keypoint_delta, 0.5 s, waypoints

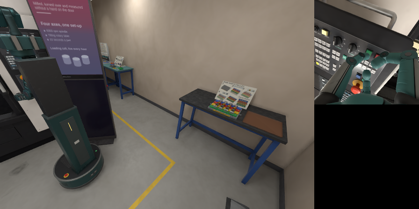R -1515 618 1298, -60 5 80, -79 -17 -59, 10, tips 0 0 152, 17 10 113, -17 10 112. Base. Camera 775, 2 50 87, 100 -4 0

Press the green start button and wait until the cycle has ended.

R490500508503501502496500497i500500500m500500500 B500500500
